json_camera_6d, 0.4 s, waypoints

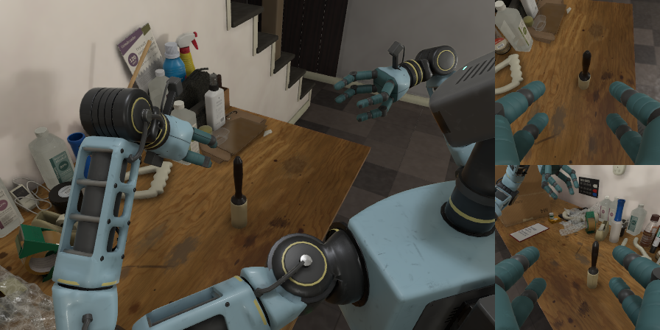R 229 -142 806, -90 42 -12, -37 -58 73, 70, tips 19 -44 131, 19 42 132, -19 42 132, -19 -42 132. L -105 -31 669, 26 15 95, 93 25 -29, 61, tips 19 38 131, 19 -39 131, -19 -39 131, -19 39 131. Camera 1655, 0 -78 -63
{"right": {"position": [0.229, -0.142, 0.806], "rotation": [-0.237, -0.696, -0.678, -0.367, -0.582, 0.726], "gripper": 0.070, "thumb": [0.019, -0.044, 0.131], "index": [0.019, 0.042, 0.132], "middle": [-0.019, 0.042, 0.132], "ring": [-0.019, -0.042, 0.132]}, "left": {"position": [-0.105, -0.031, 0.669], "rotation": [0.277, -0.958, 0.075, 0.926, 0.245, -0.288], "gripper": 0.061, "thumb": [0.019, 0.038, 0.131], "index": [0.019, -0.039, 0.131], "middle": [-0.019, -0.039, 0.131], "ring": [-0.019, 0.039, 0.131]}}

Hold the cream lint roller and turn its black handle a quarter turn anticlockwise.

{"right": {"position": [0.181, -0.083, 0.840], "rotation": [-0.318, -0.663, -0.678, -0.360, -0.577, 0.733], "gripper": 0.079, "thumb": [0.019, -0.048, 0.131], "index": [0.019, 0.048, 0.132], "middle": [-0.019, 0.048, 0.132], "ring": [-0.019, -0.048, 0.132]}, "left": {"position": [-0.103, -0.025, 0.764], "rotation": [0.325, -0.942, 0.081, 0.791, 0.224, -0.569], "gripper": 0.050, "thumb": [0.019, 0.037, 0.131], "index": [0.019, -0.037, 0.131], "middle": [-0.019, -0.037, 0.131], "ring": [-0.019, 0.037, 0.131]}}
